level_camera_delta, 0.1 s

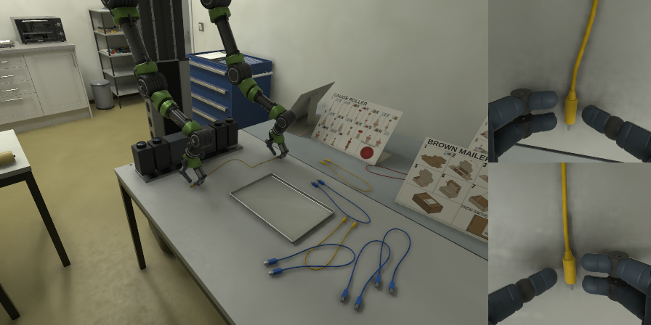R -208 747 1052, 6 99 -11, 87 -11 -48, 21, tips 0 -20 129, 12 19 130, -12 18 130. L 198 748 1320, 12 99 -4, -64 11 76, 21, tips 0 20 129, 12 -19 131, -12 -18 131. Base. Camera 1479, 1 51 86, 100 -3 0

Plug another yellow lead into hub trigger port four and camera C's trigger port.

R501512500500500500501t500500500i500500500m500500500 L501512500500500500501t500500500i500500500m500499499 B500500500
